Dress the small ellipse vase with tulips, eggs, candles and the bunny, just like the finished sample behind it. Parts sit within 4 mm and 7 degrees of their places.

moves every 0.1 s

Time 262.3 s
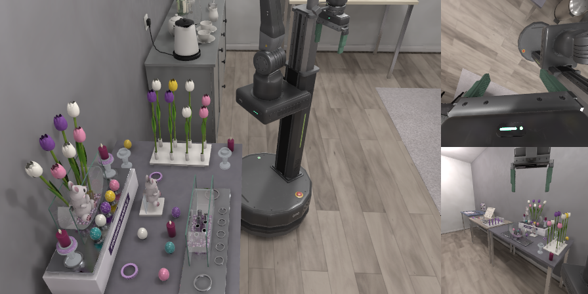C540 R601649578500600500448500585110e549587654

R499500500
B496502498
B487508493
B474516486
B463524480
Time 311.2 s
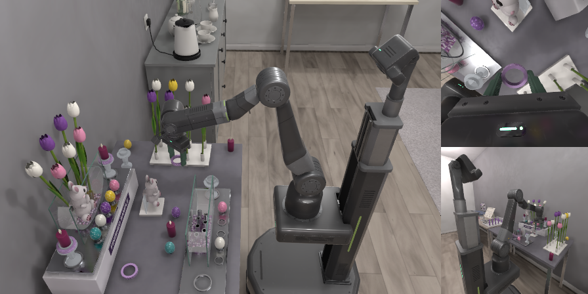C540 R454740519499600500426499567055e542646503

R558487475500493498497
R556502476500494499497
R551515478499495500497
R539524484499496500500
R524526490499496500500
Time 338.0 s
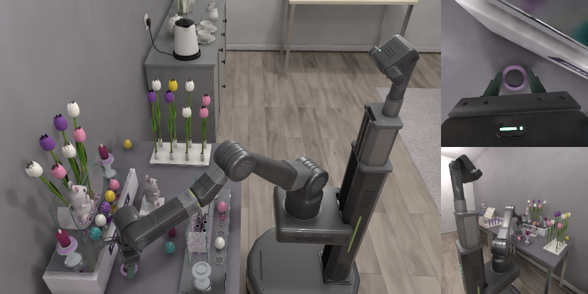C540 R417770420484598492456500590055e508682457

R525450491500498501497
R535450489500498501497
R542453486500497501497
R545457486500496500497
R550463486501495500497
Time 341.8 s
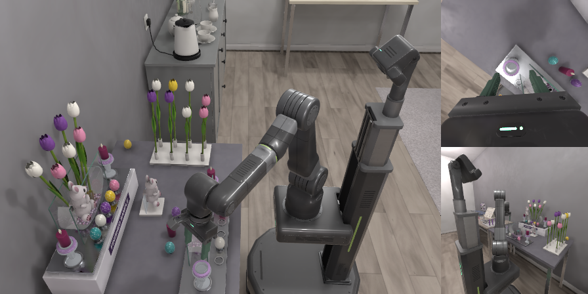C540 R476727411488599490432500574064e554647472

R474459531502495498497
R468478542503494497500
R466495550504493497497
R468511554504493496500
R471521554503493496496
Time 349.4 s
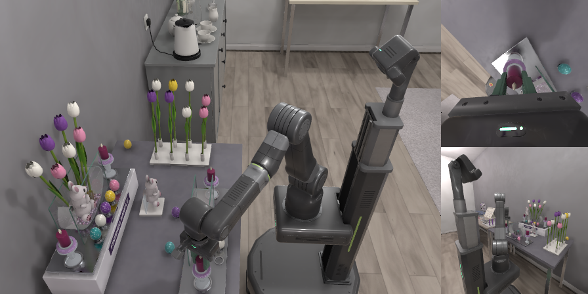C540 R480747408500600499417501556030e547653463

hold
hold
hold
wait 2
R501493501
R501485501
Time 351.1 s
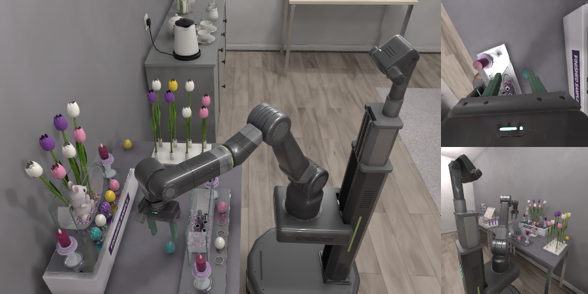C540 R451727421505599488404508527057e533657468

R479540533493488503500
R493546533493490504500
R504546530494492505500
R508545526494494506500
R508539520495495505500
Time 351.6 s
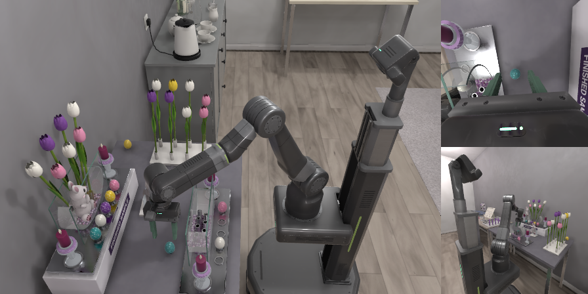C540 R449752437500597477401502511057e530656476

R506531514497496503500
R504522507498497502500
R502513503
R501505501
hold
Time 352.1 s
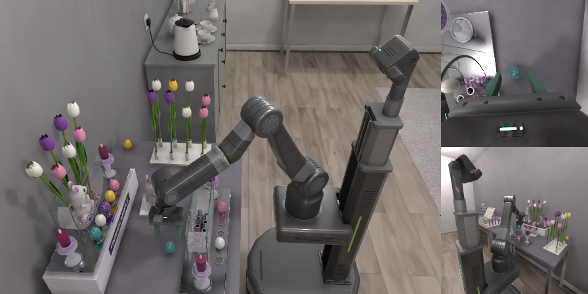C540 R450761439498597474400500507057e528657477

hold
hold
R501506501
R501513501
R501520501
R501523500500500500491
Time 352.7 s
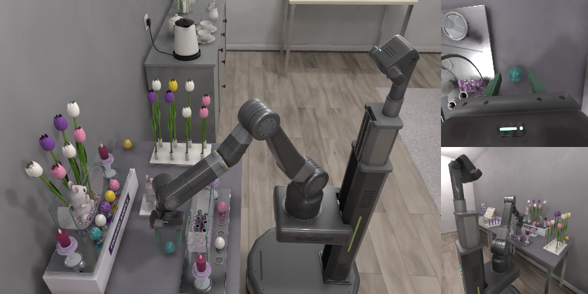C540 R450768439499597474400500507057e526658476

R500520500
R501513501
R501505501
R501500501
hold
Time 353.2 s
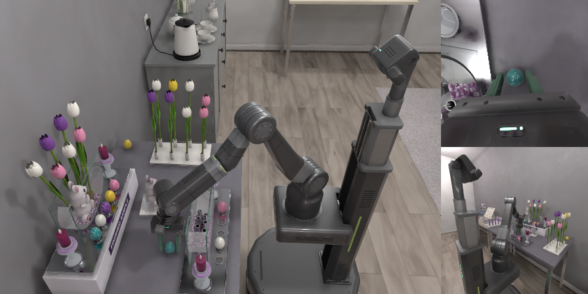C540 R450773439499597474400500507048e523661474

R501499501500500501483
hold
R501499501500500500500
hold
hold
hold
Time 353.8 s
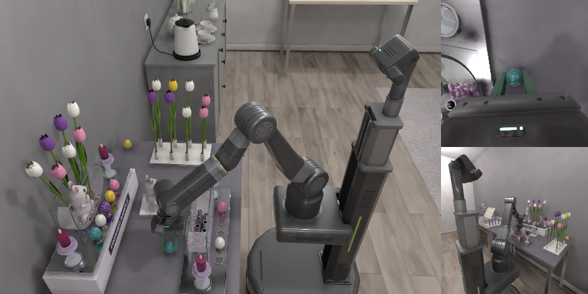C540 R450773440498597474400500507034e524660474

R500492500500500500497
R500483500500500500497
R501470501
R502462501
R502458501500500500497
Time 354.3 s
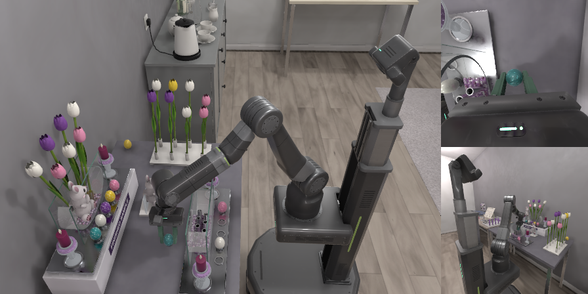C540 R450761440498597474400500507033e528657476

R501458501500501500497
R501457503500502500497
R502455504500502499497
R504448506500503499500
R506440508500505499500
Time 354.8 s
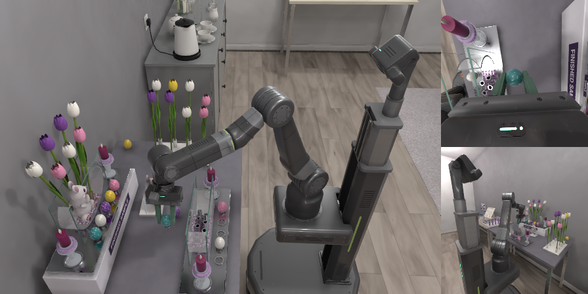C540 R451734441498597475401501512033e537651481

R509437511501509499500
R512439515501512498500
R519443520501517498497
R527447523501522497500
R540456518501525497497
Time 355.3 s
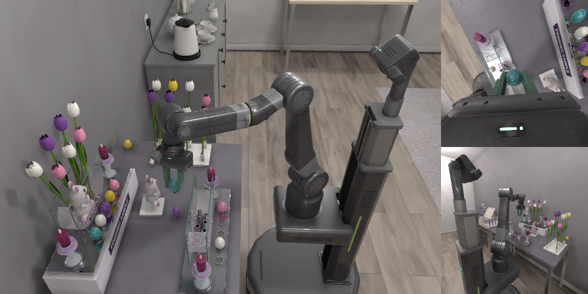C540 R461703451494597478409504542033e552644489

R550466511501525497500
R559477503500524497500
R562486497500524497500
R559495490500524498500
R552502484500524499500
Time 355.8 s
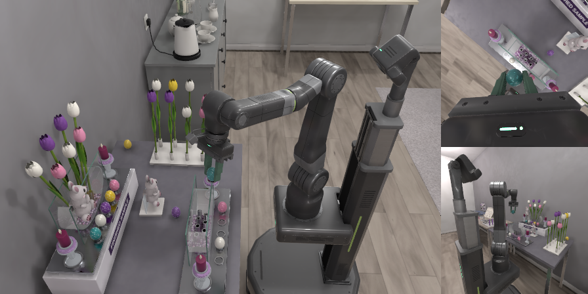C540 R490694450489598482434507575033e579639502

R535511478500523500500
R517520473501522501500
R499531469502519502500
R489541469502516504497
R488552475501512504497
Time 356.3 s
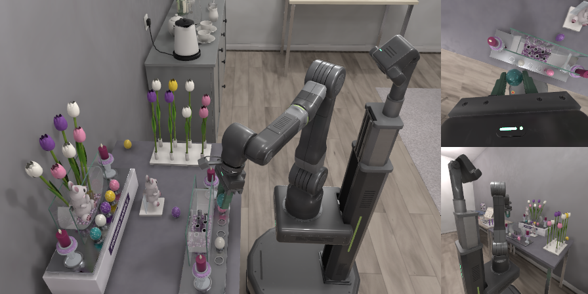C540 R496710434479597491469502595033e579639500

R491558482501509503500
R493561488500506502500
R495562492500504501500
R497557496500503501500
R498550498500503501500
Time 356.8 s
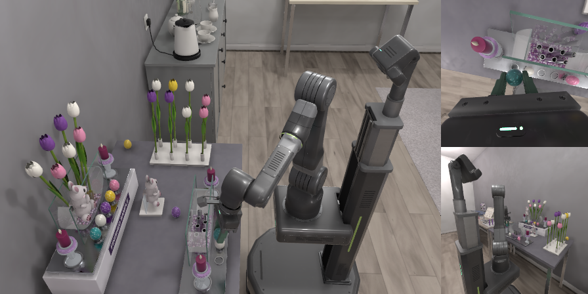C540 R493742428475597495479500598033e569641487

R499543499
R500538500
R500534500499501500500
R500531500
R500523501
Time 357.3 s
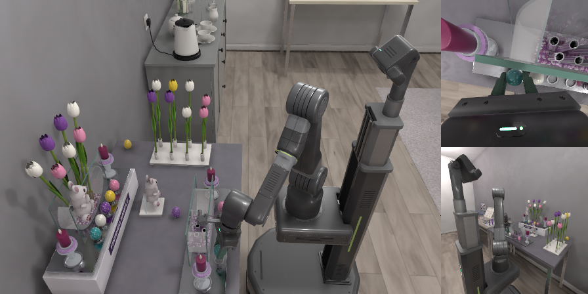C540 R493762428475597495481500598033e561644476

R501514501
R501506502
hold
R500499501
hold
R500500501
R500503501
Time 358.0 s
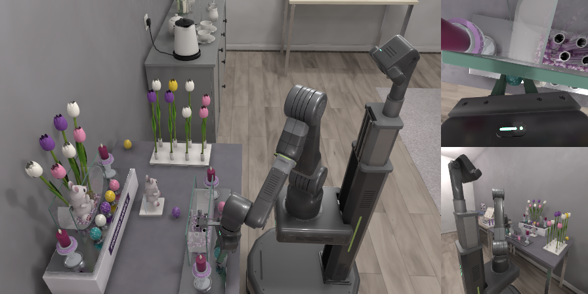C540 R493765428475597495481500598033e559645474

R500505501501500500500
R500507501
R500507501
R500507501
R500506501500500500510
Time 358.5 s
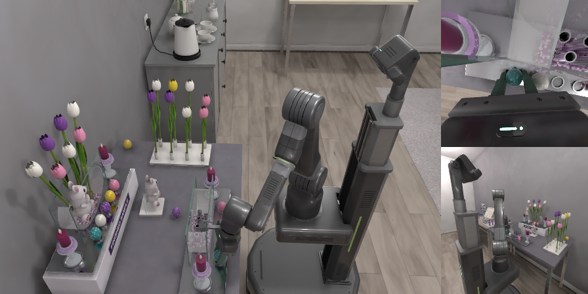C540 R493769428475597496481499598033e558647472

R500503501500500500509
hold
hold
hold
hold
hold
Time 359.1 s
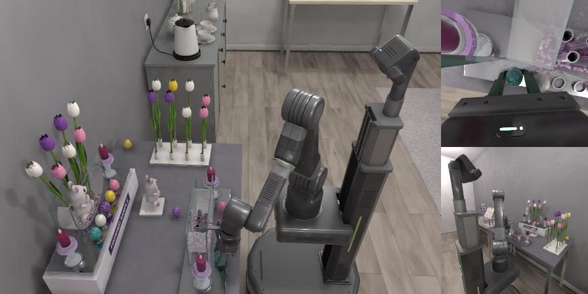C540 R493770428475597496481499598042e557647471

hold
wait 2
R501492501
R501483501
R501474501
R500469501500498500500
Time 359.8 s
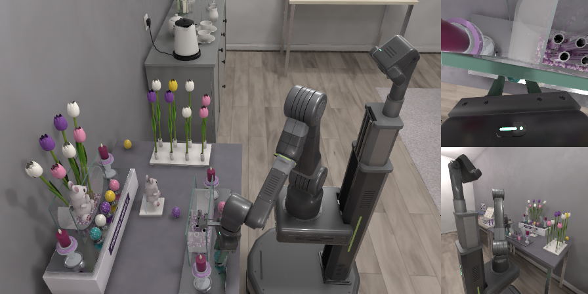C540 R493763428475597496481499598042e560645475

R502465504500496500500
R505462509501493499503
R510455518502489497500
R514451528502486496506
R518451537502483496500
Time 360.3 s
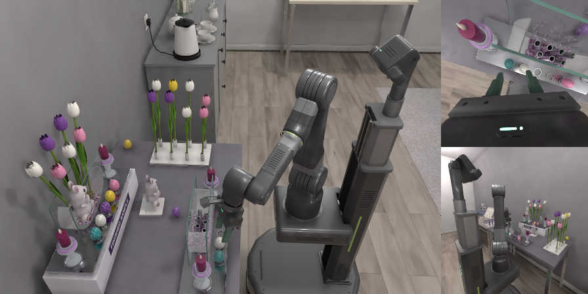C540 R497741435479598494465499594048e572640491

R518454543502481495503
R507456546502479495500
R491459545501477496503
R471465540501476497500
R455472534500476498500
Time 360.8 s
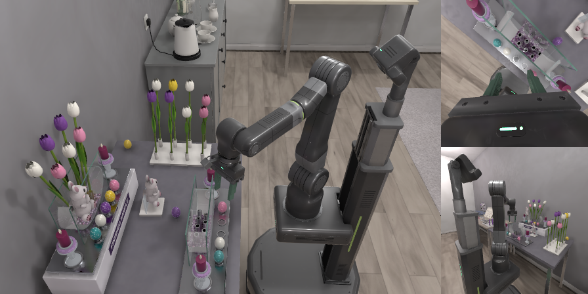C540 R496718458489599489430501572054e583639505

R445481530500477499500
R441489528499478500503
R441501527497477501500
R444513526496477502500
R454529523496479503500
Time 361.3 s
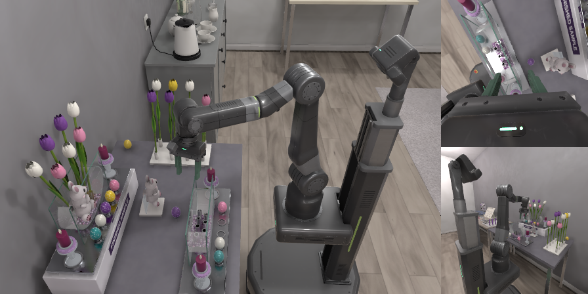C540 R466715473496598481407503535057e559642496

R464542518496482503500
R475553512497487503500
R484559508498490503500
R492558505498493502500
R496552503499495501500
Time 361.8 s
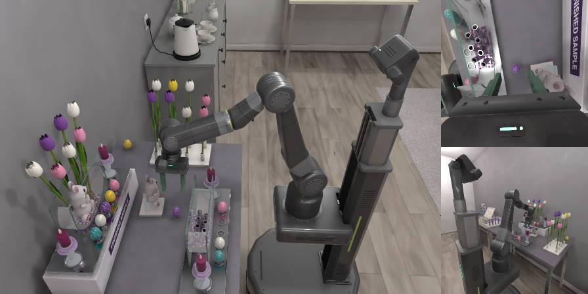C540 R453743479498597474401501512057e539648495

R499545502500497501500
R500538501500498501500
R501526500
R501516500500499500500
R501506500
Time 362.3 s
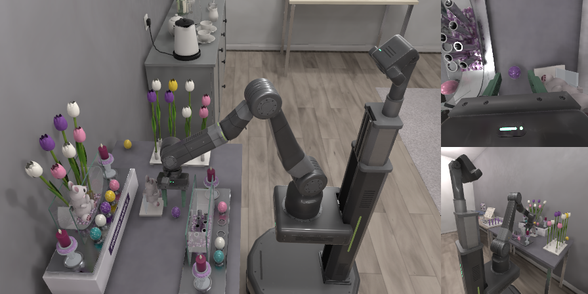C540 R452761480498597474400500508057e530652494

R501501500
R501499500
hold
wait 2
R501505500
R501513499500500500497
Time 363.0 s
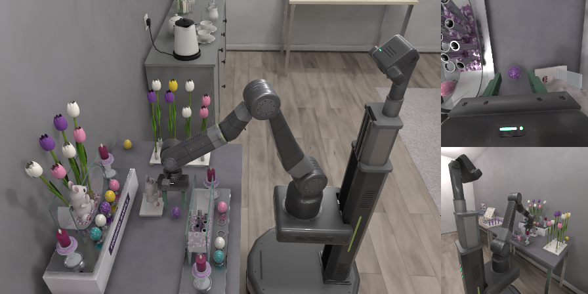C540 R452762480498597474400500507057e530653494

R501520499
R501522499
R502519500500500501493
R501512500
R501505500
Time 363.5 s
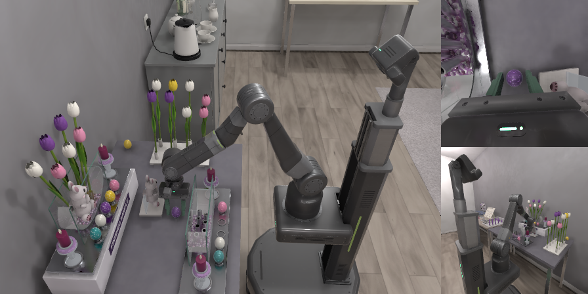C540 R452773479498597474400500507047e525656493

hold
hold
R501499501500500500484
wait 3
R501499500500500500496
hold
hold
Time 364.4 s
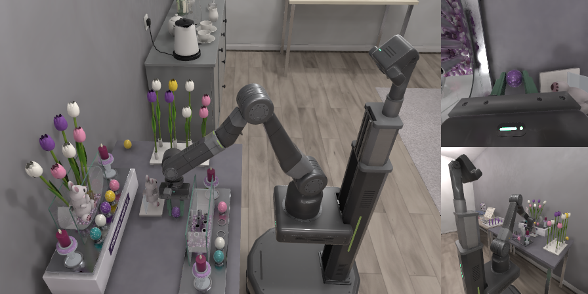C540 R452773479498597474400500507034e525656492

R500492500
R500483500
R501474501
R501469501
R501466501500501500500
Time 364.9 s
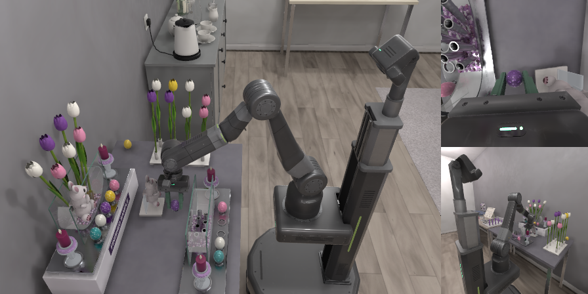C540 R452761479498597474400500508034e530653494

R502465500500502500500
R503461501500502500500
R504457502500503500500
R505450504501504499500
R508444505502505499500
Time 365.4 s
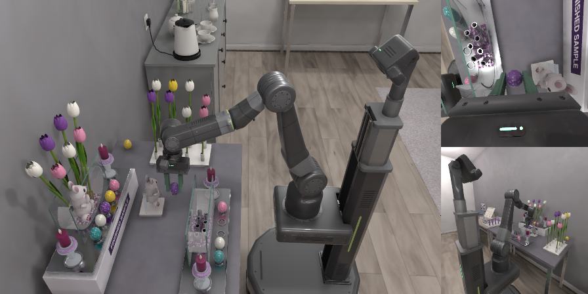C540 R454741480497597475401500513034e541647496

R514441508502507499500
R520441512503510500500
R528446516504513500500
R537454518504515499500
R548468513503519498500
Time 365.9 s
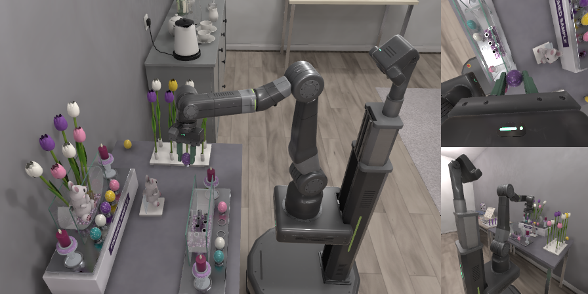C540 R466711487493598482406500533034e562641500

R555482506502522498500
R559499495500523498500
R559512486498524497500
R555523479497524497500
R548529474496523498500
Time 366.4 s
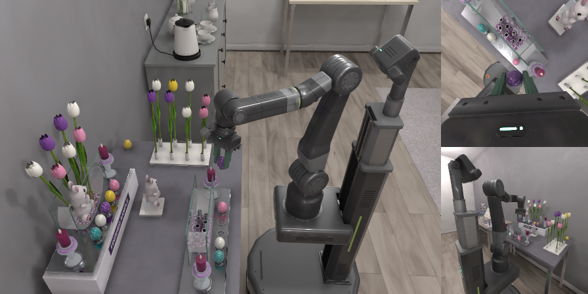C540 R499714481489598485432504573034e593640508

R534534469497523499500
R518537465499523500500
R497541463500521503500
R482543463501518505500
R476547467501516504500
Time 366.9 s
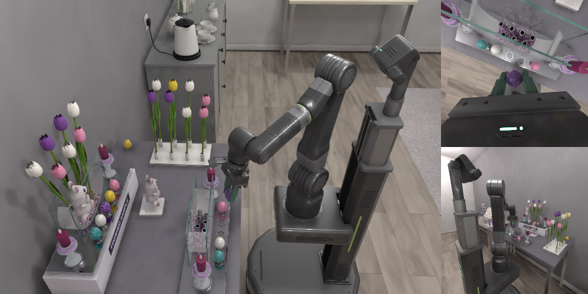C540 R503733465481598490462502592034e589639510

R478549473501513504500
R484547482500510504500
R490543490499507503500
R494538495499505501500
R496533498500504501500
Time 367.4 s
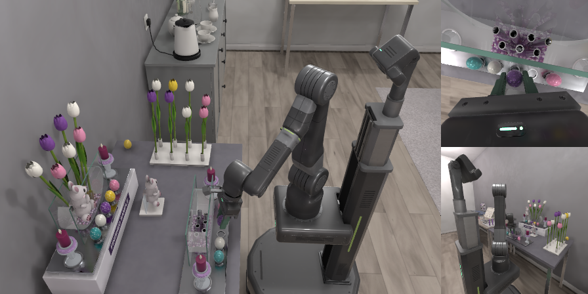C540 R495759455475597495479500598034e570640493

R498524499
R500515500500501500500
R500507501
hold
hold
hold
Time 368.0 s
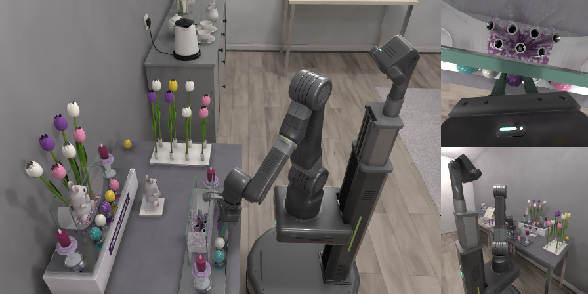C540 R495765455474597495481500598034e565641488

R500503501
R499506501
R499508501500500501500
R499508500
R500507500
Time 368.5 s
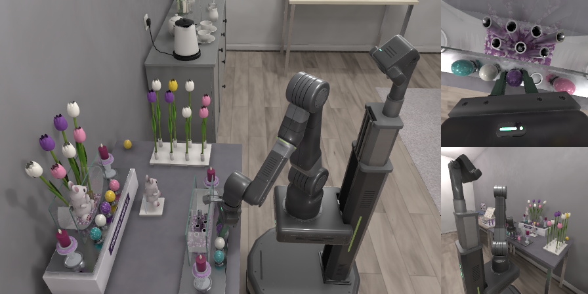C540 R494769455474596495481499598034e563642486

R500506500500500500510
R501503501500500500508
R501501501
hold
hold
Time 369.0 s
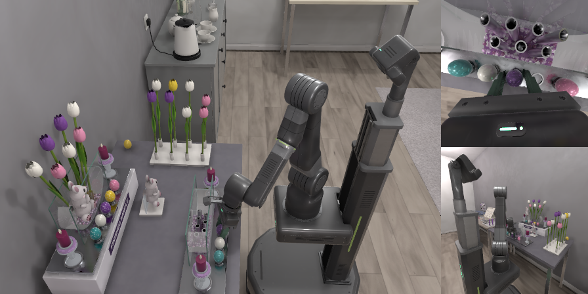C540 R495770455474596495481499598043e562642485

hold
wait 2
R500497500
R500491500e500492501
R500483501e500483501
R500477501e501478501
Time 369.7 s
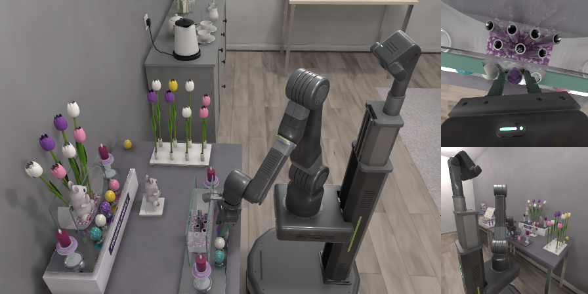C540 R494764455474596495481499598042e562639486

R501477501e501478501
R501480501e499479499
R500487501e497484497
hold
hold
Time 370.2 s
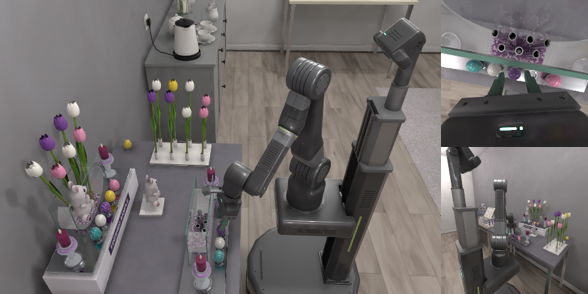C540 R495757455474596495481499598042e562630485

hold
hold
hold
R501492501500502500500
R501482502500504499500
R501468510500509499500
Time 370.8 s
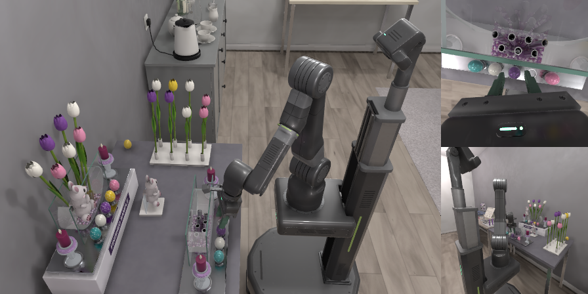C540 R495755456474596496483499598042e564629488

R502456519501513498503
R504450529501516497500
R503449537501518497505
R497455543502519498500
R488463547503518499507
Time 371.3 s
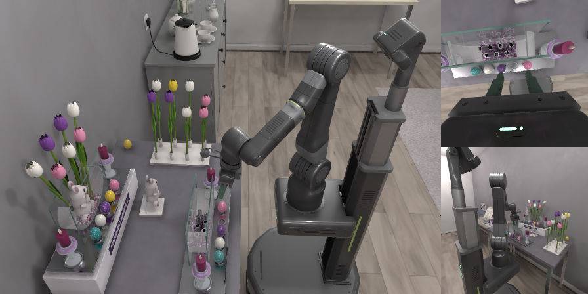C540 R495729472478597505513498599047e581627503

R474473548504516499500
R461481548504515500500
R452489546505514501500
R449494545505513502503
R446498542505511503500
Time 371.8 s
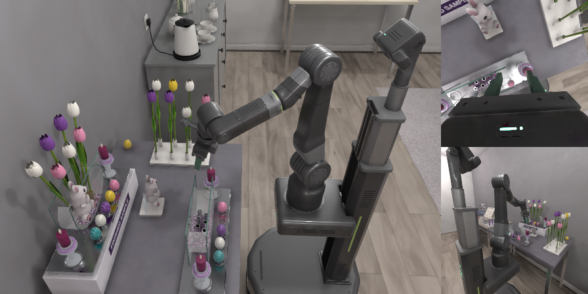C540 R475719497481597516540492591052e571627500

R444500541505510503500
R443502539505510504500
R443504538505510504504
R444505538505509504500
R444506538505508504500
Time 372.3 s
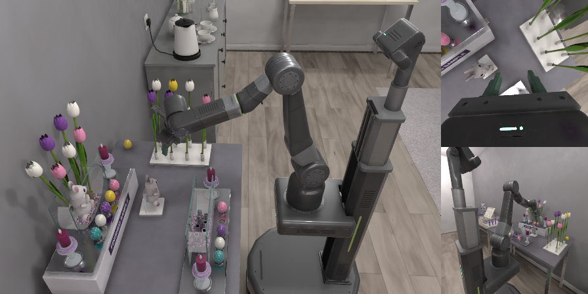C540 R445720518480594528557488582056e544634498

R444508539504508505500
R445509539504509505500
R447511541504509505500
R449512542504509505500
R451515544503509505500
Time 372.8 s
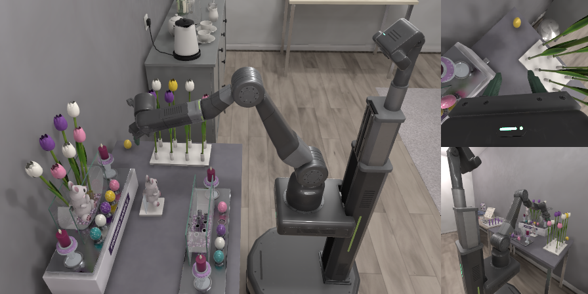C540 R419724537479591537569487571056e517648503

R453518545502509506500
R457522548502509506500
R462525550501508505500
R469530551500508505500
R474534551499509505500
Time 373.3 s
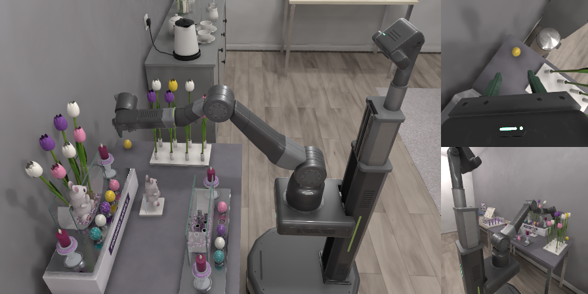C540 R396735562478588542581492558056e495670514

R478538548499509505500
R482540543499508504500
R487536533500506504500
R491532522501505503500
R496523510501503502500
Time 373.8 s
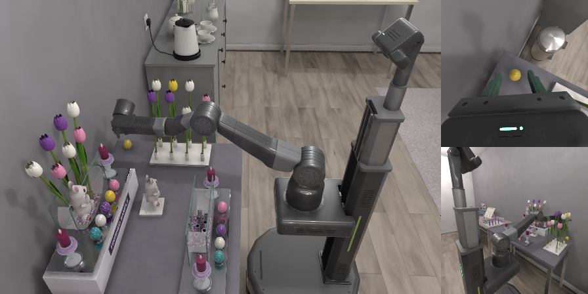C540 R386755585478587544589499546056e484694525

R499515503500502501500
R501506500
hold
hold
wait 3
R501499498
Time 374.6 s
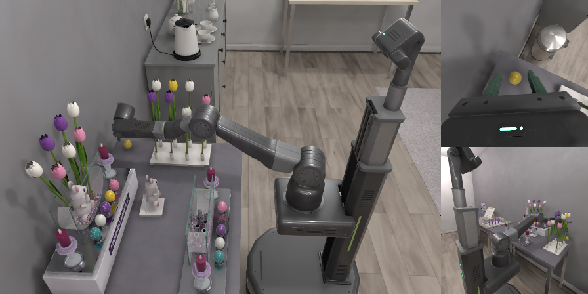C540 R386761587478587545590500544056e483696526

hold
hold
hold
R501505499
R501512499
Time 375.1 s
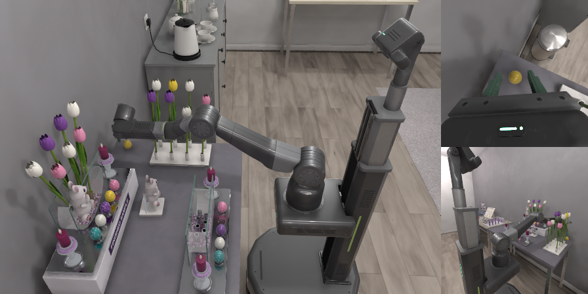C540 R386763586478587545590500544056e483696526

R501520499501500500500
R501523498501500500491
R501520498
R501512500
R501505500
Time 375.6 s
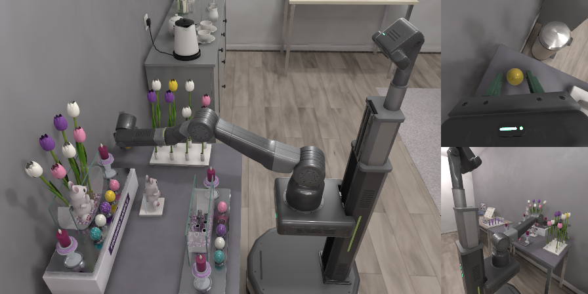C540 R385772586478586545590500544047e481700526

hold
hold
R501498500500500500484
hold
hold
hold
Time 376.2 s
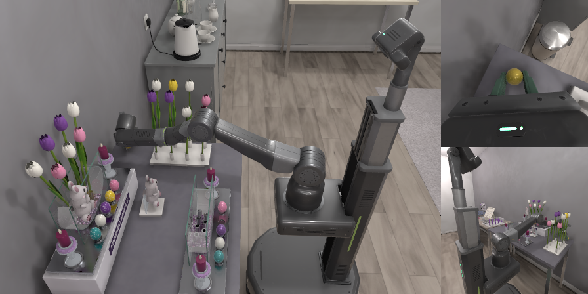C540 R385772586478586545590500544034e481700526

R501492499500500500497
R501484499500500500497
R502476498501499500497
R503471495501498500497
R508464485501497499500
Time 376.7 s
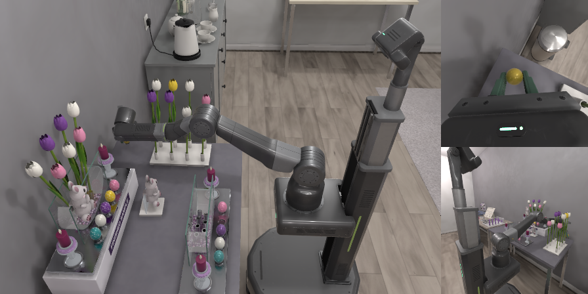C540 R386762584478586546589499545034e483695525

R513458476502496498500
R517453468503495497500
R519452463503494497500
R521453462504494497500
R524455461504495497500
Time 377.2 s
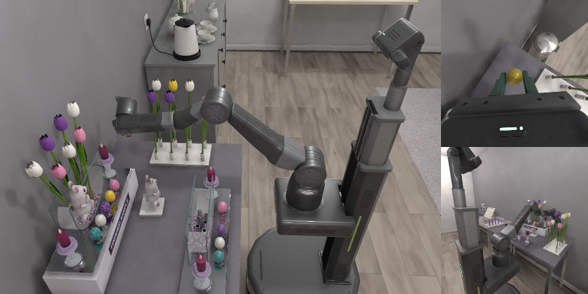C540 R396737566477584549584492554034e494671515

R529460460503495497500
R535465459502495498500
R541471459501495499500
R545477460500495499500
R547482461500495499500
